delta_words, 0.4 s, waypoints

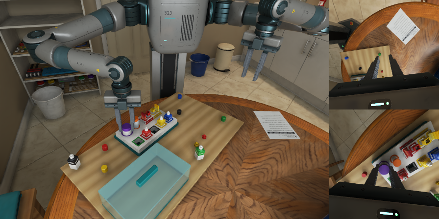R -139 554 586, 0 100 -2, 100 0 8, 37. L 360 372 719, 0 100 0, 76 0 -65, 36. Camera 1382, 2 61 79, 100 -3 0

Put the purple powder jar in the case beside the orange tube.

R left 1 down 7 near 1 tipaway 0 close 10 L right 0
